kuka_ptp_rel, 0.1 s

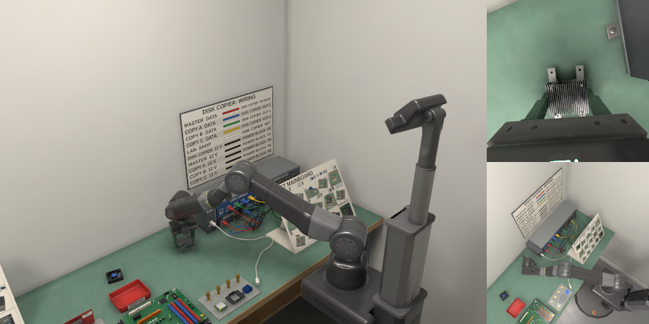R joints -29 72 43 -4 60 44, 729 276 25, 10 -2 -100, -23 -97 0, 70. Torso joints 536. Base. Camera -664 1061 1189, 69 -57 -44, -65 -76 -4

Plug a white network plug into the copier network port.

PTP_REL {A1 -0.07, A2 -0.06, A3 -0.12, A4 -0.13, A5 0.29, A6 1.38}
GRIP(64.9)
